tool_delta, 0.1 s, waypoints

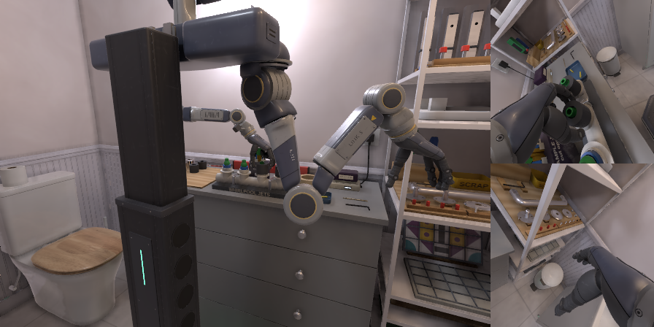R 425 200 603, -1 100 0, 100 1 2, 96, tips 15 -12 123, 21 106 124, 4 106 125, -13 107 122, -28 104 102. L 72 266 1057, 0 100 1, -96 0 28, 59, tips 15 -10 124, 24 -83 125, 6 -84 125, -10 -40 65, -21 -39 59. Base. Camera 388, 0 24 97, 100 1 0

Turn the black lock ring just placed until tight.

R500501500 L501500501500500462501t500500500i500500500m500499501r500499499l500500499 B500500500
